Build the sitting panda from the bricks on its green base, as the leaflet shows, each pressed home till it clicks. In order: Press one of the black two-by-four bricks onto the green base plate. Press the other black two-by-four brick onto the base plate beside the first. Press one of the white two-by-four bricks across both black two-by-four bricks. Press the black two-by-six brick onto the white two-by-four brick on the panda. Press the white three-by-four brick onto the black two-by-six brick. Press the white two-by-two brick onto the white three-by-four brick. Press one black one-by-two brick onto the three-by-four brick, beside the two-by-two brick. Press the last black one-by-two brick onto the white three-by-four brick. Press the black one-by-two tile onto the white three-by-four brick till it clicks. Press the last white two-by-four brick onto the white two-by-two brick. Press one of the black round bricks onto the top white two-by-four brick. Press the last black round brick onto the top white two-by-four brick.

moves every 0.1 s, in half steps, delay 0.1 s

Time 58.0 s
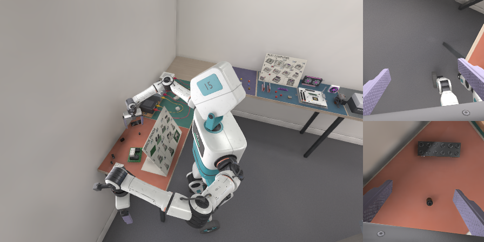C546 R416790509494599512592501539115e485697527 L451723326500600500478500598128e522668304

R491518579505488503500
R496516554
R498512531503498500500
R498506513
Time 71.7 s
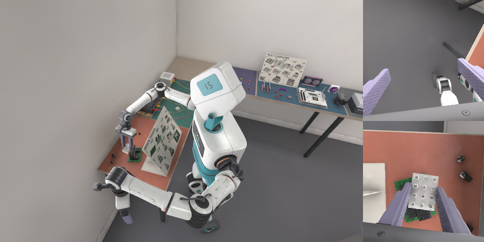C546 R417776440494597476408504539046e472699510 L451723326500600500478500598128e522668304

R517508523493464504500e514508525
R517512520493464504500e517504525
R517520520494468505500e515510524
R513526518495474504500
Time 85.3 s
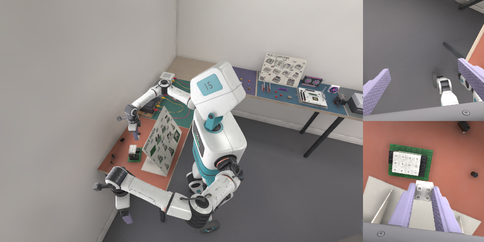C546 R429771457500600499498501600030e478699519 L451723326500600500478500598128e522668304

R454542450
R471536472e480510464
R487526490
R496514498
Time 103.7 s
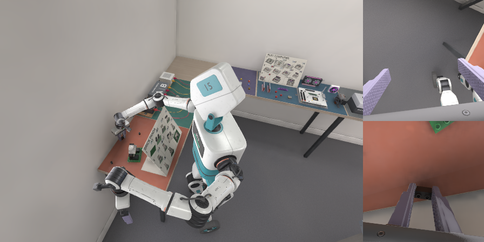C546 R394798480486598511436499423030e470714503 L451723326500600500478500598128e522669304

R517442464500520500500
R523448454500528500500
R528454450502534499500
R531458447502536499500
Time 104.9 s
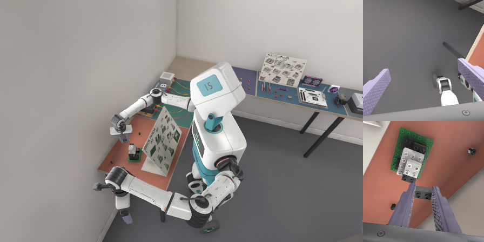C546 R414769449496598518402500482030e466700493 L451723326500600500478500598128e522668304

R530532458500522500500
R516534476500512500500
R505526490
hold
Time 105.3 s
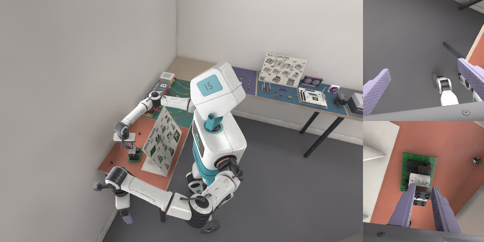C546 R420775440499598518400499498030e465703489 L451723326500600500478500598128e522668304

R498504501
hold
hold
R503512500500502500500
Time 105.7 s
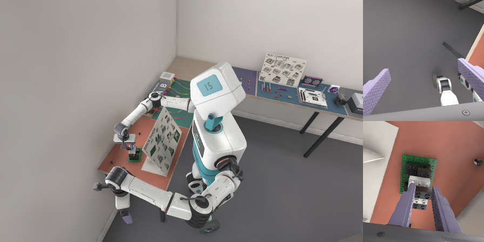C546 R420776440499599517400499498030e465704489 L451723326500600500478500598128e522668304

R503522500
R501524502
R501518504
R501512504
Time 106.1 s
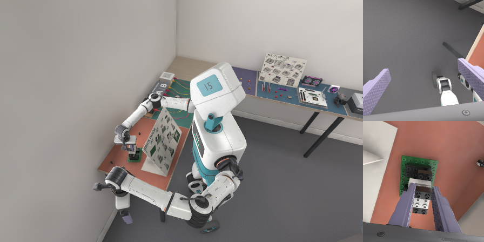C546 R421781440499598517400499499030e465706489 L451723326500600500478500598128e522668304

R500508503
R498508501
R500510500
hold
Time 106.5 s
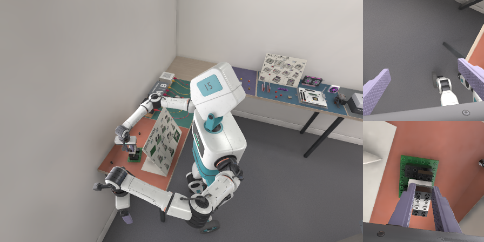C546 R421783441499599517400499499030e465707489 L451723326500600500478500598128e522668304

hold
R500506500
R500512500499500498500
R500516500
R500518500
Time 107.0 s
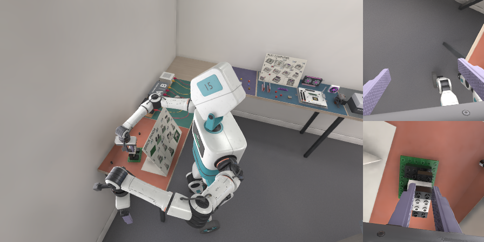C546 R421784441499599517400499499030e465707489 L451723326500600500478500598128e522668304

hold
R500514500
R500506500
R500498500500500500500
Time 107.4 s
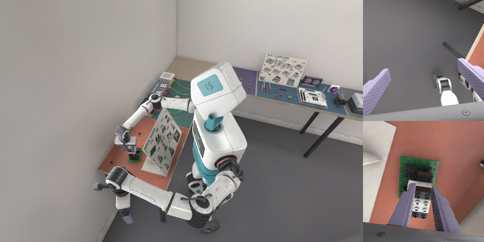C546 R421784441500599517400500499030e465708489 L451723326500600500478500598128e522668304

R500496500
hold
hold
hold
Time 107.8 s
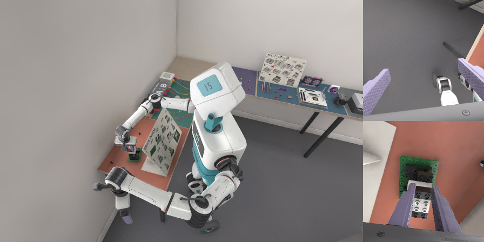C546 R421784441500599517400500499030e465707489 L451723326500600500478500598128e522668304

hold
hold
R500500500500500500517
hold
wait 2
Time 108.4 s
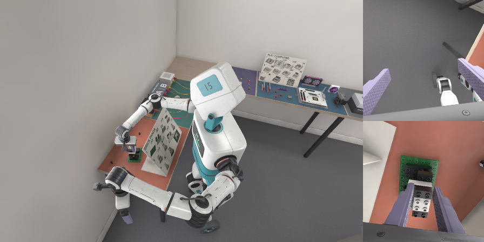C546 R421783441500599517400500499046e465707489 L451723326500600500478500598128e522668304

hold
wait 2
R500486500
R500470500
R500454500
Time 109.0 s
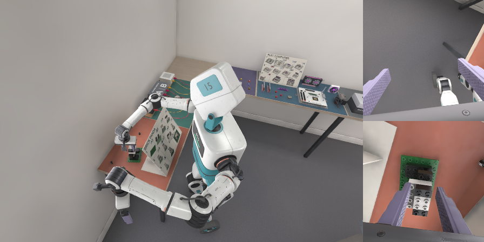C546 R421781441500599517400500499047e465707489 L451723326500600500478500598128e522668304

R501448504
R504456523
R508472546500500500496e510476539
R513482573e521484567
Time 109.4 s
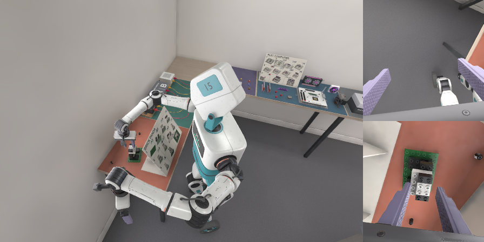C546 R421772444499599517400500499047e466702492 L451723326500600500478500598128e522668304

R520486594499500498500e529494583
R524490601497498497500
R526494601498498494500
R528494600
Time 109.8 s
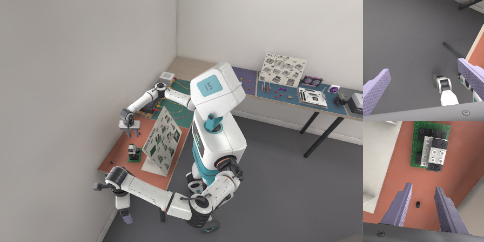C546 R426769465500599515400500498043e472700509 L451723326500600500478500598128e522669304

R529498601497500497500
R531500600496498495500
R532500599496498495500
R534502598496498495500
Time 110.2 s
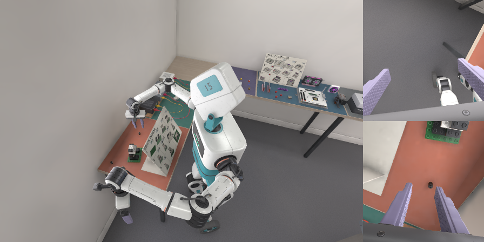C546 R432768487503599513400503497043e485701527 L451723326500600500478500598128e522669304

R535504599
R535504599497498497500
R537506598497498497500
R538508596497500497500
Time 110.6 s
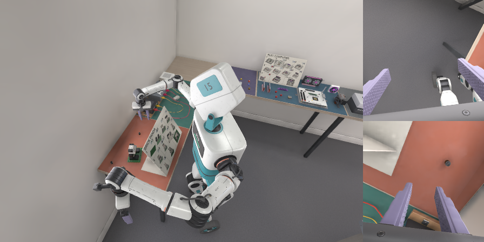C546 R440769509504599510400505495043e500702540 L451723326500600500478500598128e522669304

R540510595497500500500
R541510597496498501500
R541512597
R540514595498498501500
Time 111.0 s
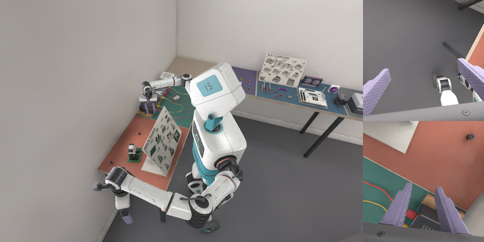C546 R449771531504600506400505494043e516704547 L451723326500600500478500598128e522669304

R541516594497498503500
R543520593497498503500
R543524593497498503500e553510507 Le502500499
R541528591496498501500
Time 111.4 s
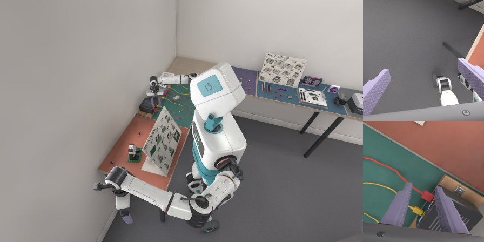C546 R459775552503600504400503492043e531704551 L451723326500600500478500598128e522669304

R539532588495500504500
R540542587497500503500
R535550581498498501500
R524556564
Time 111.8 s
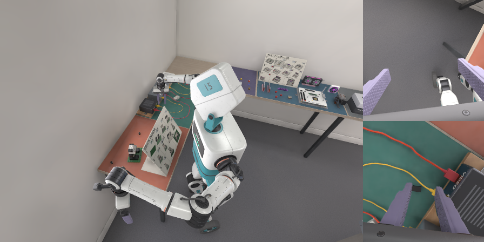C546 R468784571501600500400501491043e539706551 L451723326500600500478500598128e522669304

R514558544
R507546523501500502500
R501528510
R500514503500500500500
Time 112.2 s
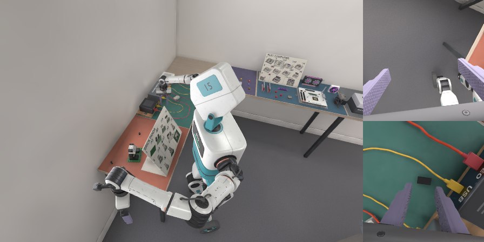C546 R471795580500600500400500491043e537705551 L451723326500600500478500598128e522669304

hold
hold
hold
hold
R500510500
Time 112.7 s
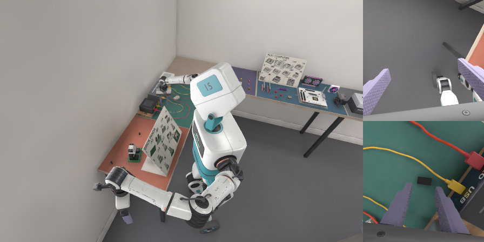C546 R471796580500600500400500491043e536705551 L451723326500600500478500598128e522669304

R499522498
R499534498
R499542498
R500534500
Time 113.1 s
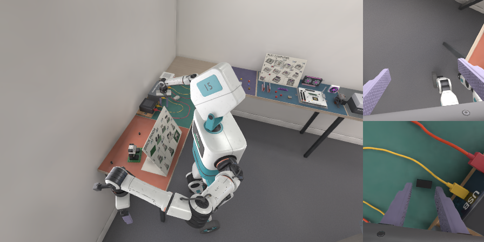C546 R470802580500600500400500491043e534705551 L451723326500600500478500598128e522669304

R501522502
R500510500
hold
hold
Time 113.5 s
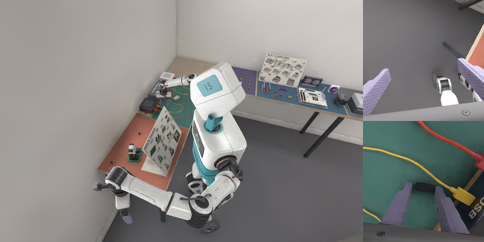C546 R470806580500600500400500491043e531706551 L451723326500600500478500598128e522669304

R500500500500502500497
hold
hold
R500500500500500500497
hold
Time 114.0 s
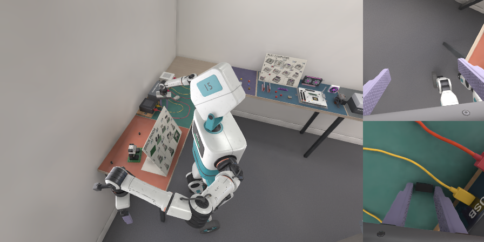C546 R470806580500600500400500492040e531706551 L451723326500600500478500598128e522669304

R500500500500500500497
hold
R500500500500500500497
hold
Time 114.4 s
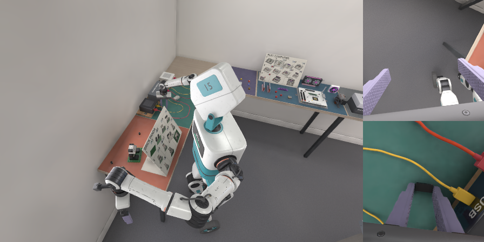C546 R470806580500600500400500492034e531706551 L451723326500600500478500598128e522669304

R500500500500500500497
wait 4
R500484500e513506500
R499466498
R499440496
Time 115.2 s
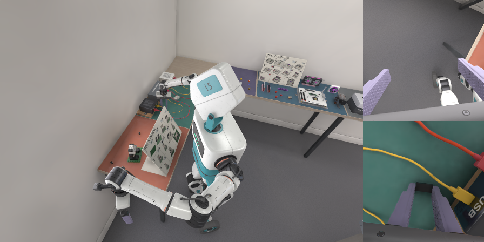C546 R470804580500600500400500492031e532706551 L451723326500600500478500598128e522669304

R496420493500502500500
R488414474500508500500
R477420449499516498500
R471432430499526498500
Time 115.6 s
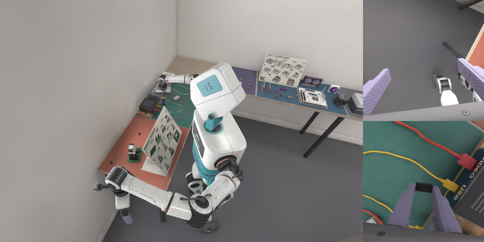C546 R469789577500600500400500494031e538706551 L451723326500600500478500598128e522669304

R469442418500534497500e487502498
R470452413500536497500e480504499
R471462409499536498500e473500499
R474468406497538497500e472498498
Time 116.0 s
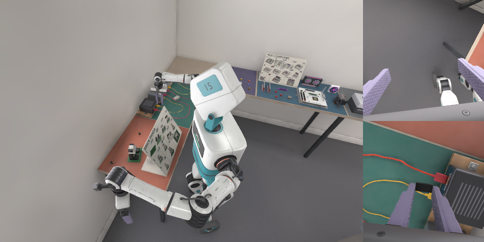C546 R462775560501600501402501518031e536706551 L451723326500600500478500598128e522668304

R475472403497538497500
R475476403500538497500
R476480402500538497500
R476484399499536498500
